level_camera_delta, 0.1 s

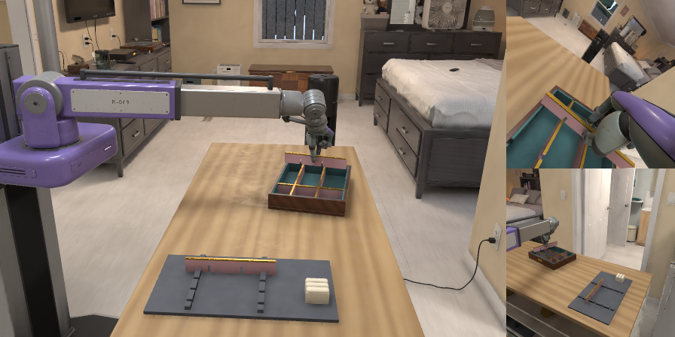R 201 517 1472, 0 100 -1, 34 0 94, 1, tips 15 39 122, 23 56 121, 6 55 123, -8 29 64, -17 31 56. Base. Camera 618, 0 35 94, 100 0 0

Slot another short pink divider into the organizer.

R508504519501490500499t499508497i500498499m500495498r500500498l501500501 B500500500
